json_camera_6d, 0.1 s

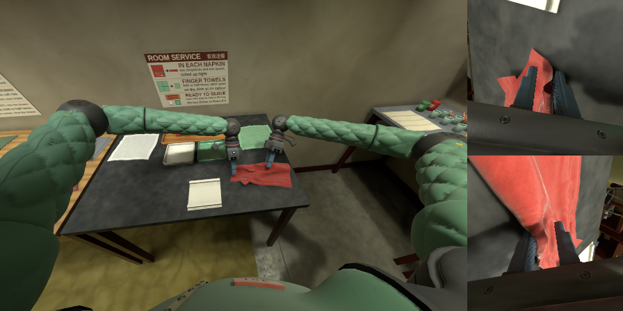R 170 43 773, -27 95 16, 9 19 -98, 26. L 1 75 763, 6 96 26, -10 -26 96, 22. Base. Head -7 46. Camera 1432, 0 -69 -72
{"right": {"position": [0.170, 0.043, 0.773], "rotation": [0.959, 0.251, 0.135, 0.089, 0.186, -0.978], "gripper": 0.026}, "left": {"position": [0.001, 0.075, 0.763], "rotation": [-0.993, 0.086, -0.078, -0.098, -0.255, 0.962], "gripper": 0.022}, "base": [0.000, 0.000, 0.000], "head": [-0.122, 0.800]}

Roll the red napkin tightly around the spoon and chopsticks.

{"right": {"position": [0.176, 0.024, 0.767], "rotation": [0.964, 0.228, 0.140, 0.087, 0.226, -0.970], "gripper": 0.026}, "left": {"position": [-0.011, 0.065, 0.757], "rotation": [-0.994, 0.076, -0.076, -0.095, -0.289, 0.953], "gripper": 0.022}, "base": [0.000, 0.000, 0.000], "head": [-0.123, 0.800]}
